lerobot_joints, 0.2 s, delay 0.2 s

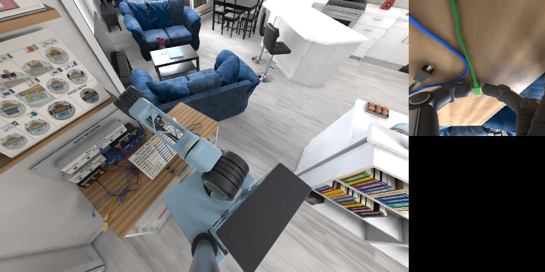R joints -13 78 -16 78 -23 16 10, 853 -60 826, 23 -34 -91, 91 40 7, 19, tips 0 -22 157, 30 124 157, 0 20 160, -30 117 164. Torso joints 761. Base. Camera -7 158 1899, 41 -35 -84, -65 -76 0
{"j1.pos": -13.5, "j2.pos": 77.9, "j3.pos": -16.3, "j4.pos": 78.2, "j5.pos": -23.5, "j6.pos": 16.3, "j7.pos": 10.4, "grip.pos": 12, "thumb_x.pos": 0.0, "thumb_y.pos": -22.2, "thumb_z.pos": 157.1, "index_x.pos": 30.3, "index_y.pos": 124.1, "index_z.pos": 157.1, "middle_x.pos": 0.0, "middle_y.pos": 20.0, "middle_z.pos": 160.4, "ring_x.pos": -30.3, "ring_y.pos": 116.5, "ring_z.pos": 164.0, "t1.pos": 760.8, "forward.pos": 0.0, "left.pos": 0.0, "turn_left.pos": 0.0}

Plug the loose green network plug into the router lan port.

{"j1.pos": -14.2, "j2.pos": 78.1, "j3.pos": -16.6, "j4.pos": 78.4, "j5.pos": -23.2, "j6.pos": 15.8, "j7.pos": 11.1, "grip.pos": 12, "thumb_x.pos": 0.0, "thumb_y.pos": -22.2, "thumb_z.pos": 159.1, "index_x.pos": 30.3, "index_y.pos": 124.2, "index_z.pos": 157.0, "middle_x.pos": 0.0, "middle_y.pos": 20.3, "middle_z.pos": 160.5, "ring_x.pos": -30.3, "ring_y.pos": 121.2, "ring_z.pos": 160.0, "t1.pos": 760.5, "forward.pos": 0.0, "left.pos": 0.0, "turn_left.pos": 0.0}
